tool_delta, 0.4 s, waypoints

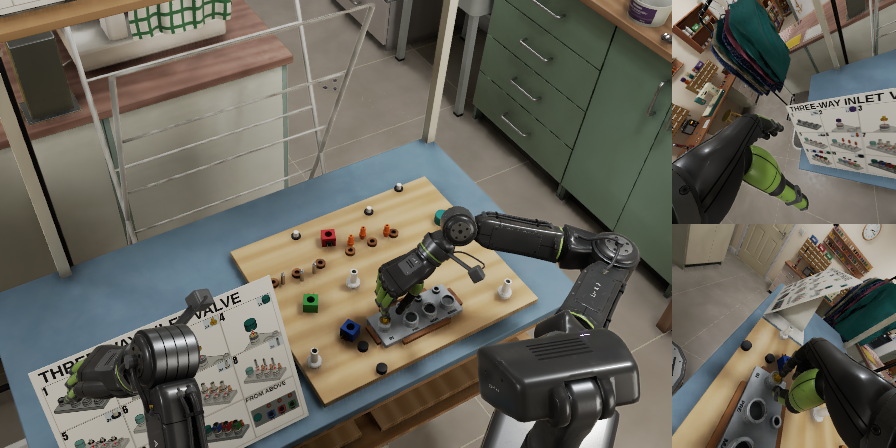R 158 1207 888, -15 99 -8, -87 -17 -46, 7, tips 16 31 124, 15 62 125, 6 44 74, -10 40 66, -22 39 60. L -257 916 519, 0 100 0, 91 0 -42, 96, tips 15 12 123, 21 -106 124, 4 -106 125, -13 -107 122, -28 -104 102. Base. Camera 1287, 3 73 68, 100 -3 0

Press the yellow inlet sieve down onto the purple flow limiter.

R499501493503501500502t500500500i499505502m500500500r500500500l500500500 L502497501 B500500500
